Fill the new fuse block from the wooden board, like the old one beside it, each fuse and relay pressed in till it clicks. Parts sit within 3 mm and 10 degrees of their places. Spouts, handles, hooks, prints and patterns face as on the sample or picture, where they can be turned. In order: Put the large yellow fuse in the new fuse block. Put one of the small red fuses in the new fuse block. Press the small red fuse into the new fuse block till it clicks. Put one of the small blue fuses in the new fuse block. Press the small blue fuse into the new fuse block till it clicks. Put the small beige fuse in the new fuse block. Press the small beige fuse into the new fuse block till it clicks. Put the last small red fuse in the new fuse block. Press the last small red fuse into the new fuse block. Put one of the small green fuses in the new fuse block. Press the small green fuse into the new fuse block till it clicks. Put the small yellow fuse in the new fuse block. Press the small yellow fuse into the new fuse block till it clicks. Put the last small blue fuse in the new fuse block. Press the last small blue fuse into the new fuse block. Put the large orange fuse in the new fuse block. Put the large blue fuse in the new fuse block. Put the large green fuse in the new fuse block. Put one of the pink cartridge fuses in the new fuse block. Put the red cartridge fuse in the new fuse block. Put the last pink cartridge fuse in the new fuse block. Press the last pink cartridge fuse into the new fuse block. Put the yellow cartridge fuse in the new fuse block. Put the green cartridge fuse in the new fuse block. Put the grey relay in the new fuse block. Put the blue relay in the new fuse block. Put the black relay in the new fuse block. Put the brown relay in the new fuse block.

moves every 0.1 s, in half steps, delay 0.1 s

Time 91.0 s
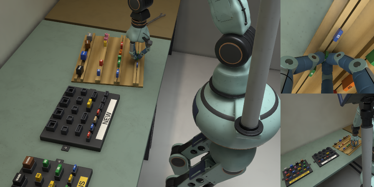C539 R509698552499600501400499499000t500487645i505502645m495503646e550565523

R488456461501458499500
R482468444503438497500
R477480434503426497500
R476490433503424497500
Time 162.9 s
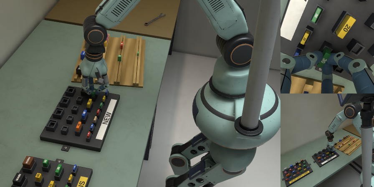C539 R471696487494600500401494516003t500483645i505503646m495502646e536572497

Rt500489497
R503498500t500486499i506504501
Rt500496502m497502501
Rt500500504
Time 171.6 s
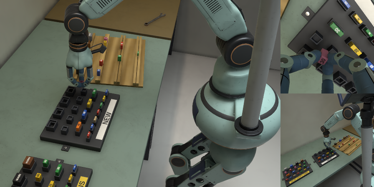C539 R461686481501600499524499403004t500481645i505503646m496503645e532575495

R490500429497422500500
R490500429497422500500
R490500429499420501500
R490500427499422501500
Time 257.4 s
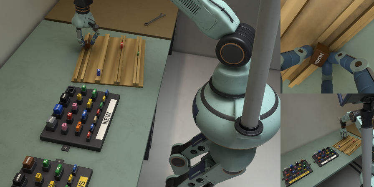C539 R451699571499600500402499479017t500466647i507504647m493504647e521597535

Rt500506498i491495494m509495494
R500498500t500518492i477487482m523487482
R500494500t500529486i467481468m534481467
R500486500t500531484i465480465m536480464
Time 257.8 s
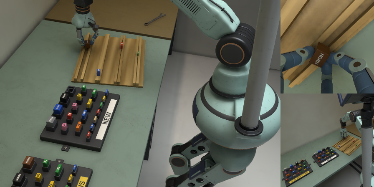C539 R451699571499600500402499479013t500469646i506503646m494502647e521597535

R498464493
R500444480500504500500t500530485i466481466
R497446448500508500500
R494458414500512500500
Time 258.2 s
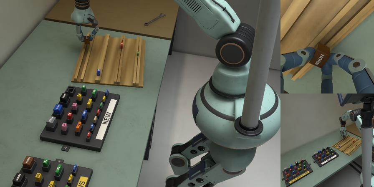C539 R451691569499600500402499480011t500471645i505502646m495502646e523593533

R494476397500516500500
R493490388500518500500
R493498388499516501500
R493500388499516501500
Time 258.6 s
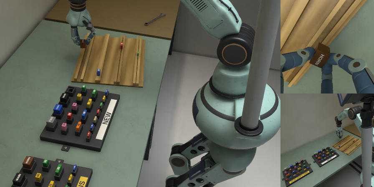C539 R450685545498600501400498493011t500471645i505502646m495502646e526583519

R493500388499516501500
R493500391499516501500
R493502391497516500500
R492500390497516500500
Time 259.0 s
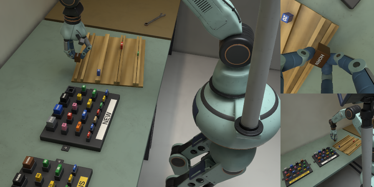C539 R449685523497600501400497503011t500471645i505502646m495502646e526581511

R493502394500516500500
R494506403500514500500
R496512424499508501500
R497516448
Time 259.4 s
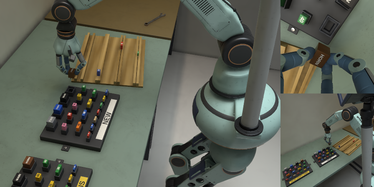C539 R447686497497600501401497516011t500471645i505502646m495502646e525581500

R498516473
R498512493
hold
hold
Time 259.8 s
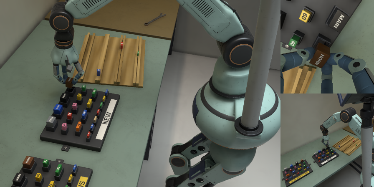C539 R447689492497600500401497516011t500471645i505502646m495502646e524583499

R501500501
hold
R500502500500502500500
R500510500501502499500
R499518501503500497500
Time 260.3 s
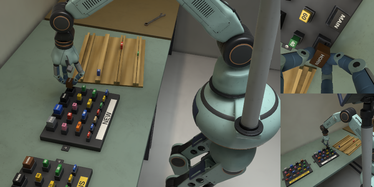C539 R447690492497600500402497517011t500471645i505502646m495502646e524583499

R499518501
R500516500501500499500
R501514499
R499516499
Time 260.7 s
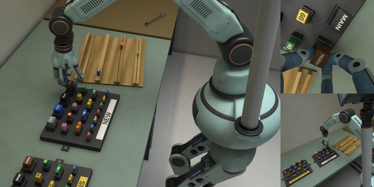C539 R447693493498600502401498517011t500471645i505502646m495502646e522585498

R500520500
R500522500
R500526500t500529486
R500530500
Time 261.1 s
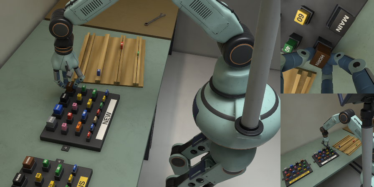C539 R447695493498600502401498517010t500471645i505503646m495503646e521586498

R500528500
R500522500
R500514500
R500506500
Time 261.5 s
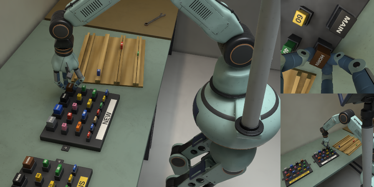C539 R447696492498600502401498517010t500471645i505503645m495502646e521586498

R500502500
R500498500
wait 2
Rt500491500i497498496m504498495
Rt500486500i507504501m493504501
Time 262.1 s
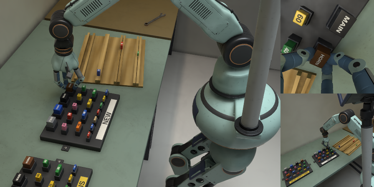C539 R447696492498600502401498517011t500471645i505502646m495502646e521586498

Rt500482500
Rt500489500
Rt500501501m497502501
Rt500506501
